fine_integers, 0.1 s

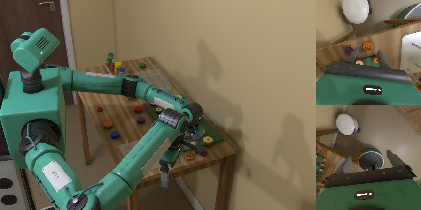R 502 -403 284, 0 0 -100, -56 -83 0, 110. L 679 -49 55, -1 0 -100, -97 23 1, 56. Base. Camera 263 -1279 1154, 18 81 -55, 98 -21 1
50189,-40313,28402,-30028,9124,66,11000,67871,-4912,5547,19406,-24645,-43,5566,0,0,0

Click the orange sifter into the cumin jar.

50184,-40243,28433,-30032,9122,68,11000,67982,-4864,4840,19390,-24673,51,5566,0,0,0
